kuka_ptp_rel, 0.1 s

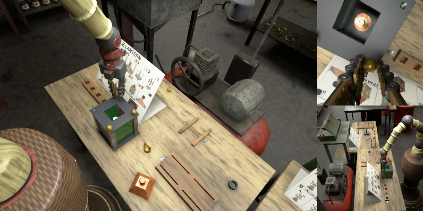R joints -5 10 39 102 1 28 164, 506 42 199, 1 0 -100, -34 94 0, 23. Torso joints 351. Camera 139 -424 863, 51 34 -79, 61 -79 6

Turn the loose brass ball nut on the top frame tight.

GRIP(35.4)
